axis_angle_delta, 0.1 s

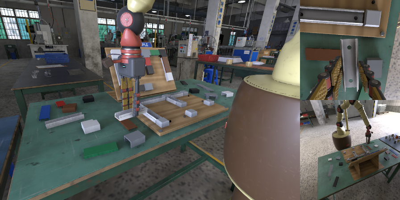R 465 269 87, 1 1 -100, -99 16 -1, 35. Base. Camera 98 597 307, 61 -71 -36, -75 -66 2

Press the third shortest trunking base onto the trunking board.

position: -3.3 -5.9 -0.1; rotation: -0.20 0.09 -0.98 2.5; gripper: 0.0
base: 0.0 0.0 0.0
